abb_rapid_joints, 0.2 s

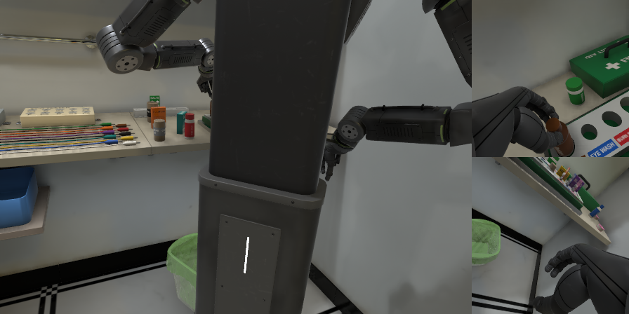R joints -11 42 -55 119 -15 -50 49, 259 -100 768, 0 0 -100, 91 42 0, 38, tips 13 14 104, 20 65 105, 6 65 105, -8 34 55, -18 33 50. L joints -11 49 -8 121 12 -67 86, 450 340 915, 27 -25 -93, -70 -72 -1, 16, tips 12 -25 104, 20 -53 105, 5 -54 105, -8 -36 47, -18 -35 43. Torso joints 817. Base. Camera -613 -113 1107, 89 30 -35, 34 -94 7
T_ROB_R: MoveAbsJ [-11.3,41.5,-55.3,119.0,-15.2,-50.3,49.1], vmax, fine, tool0;
T_ROB_R: g_MoveTo 38.1;
T_ROB_R: Set_thumb [12.7,14.0,104.4];
T_ROB_R: Set_index [19.7,64.8,105.5];
T_ROB_R: Set_middle [5.5,64.6,105.4];
T_ROB_R: Set_ring [-8.3,33.6,55.4];
T_ROB_R: Set_little [-18.3,33.2,49.5];
T_ROB_L: MoveAbsJ [-11.4,49.3,-7.6,121.2,12.3,-66.9,86.4], vmax, fine, tool0;
T_ROB_L: g_MoveTo 15.5;
T_ROB_L: Set_thumb [12.1,-25.4,104.3];
T_ROB_L: Set_index [19.9,-52.9,105.3];
T_ROB_L: Set_middle [5.3,-54.1,105.1];
T_ROB_L: Set_ring [-8.2,-35.7,46.9];
T_ROB_L: Set_little [-18.4,-34.8,42.8];
Set_torso [817.2];
Set_base [0.0,0.0,0.0];

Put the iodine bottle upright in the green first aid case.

T_ROB_R: g_MoveTo 38.7;
T_ROB_R: Set_thumb [12.9,13.8,104.5];
T_ROB_R: Set_index [19.7,64.6,105.1];
T_ROB_R: Set_middle [5.5,64.3,105.4];
T_ROB_R: Set_ring [-8.4,34.0,55.2];
T_ROB_R: Set_little [-18.1,33.2,49.6];
T_ROB_L: MoveAbsJ [-11.4,48.7,-8.2,120.3,11.5,-66.0,86.4], vmax, fine, tool0;
T_ROB_L: g_MoveTo 0.9;
T_ROB_L: Set_thumb [13.4,-37.3,101.5];
T_ROB_L: Set_index [18.8,-46.3,103.4];
T_ROB_L: Set_middle [5.5,-48.9,102.6];
T_ROB_L: Set_ring [-8.3,-35.4,47.0];
T_ROB_L: Set_little [-17.9,-34.4,43.3];
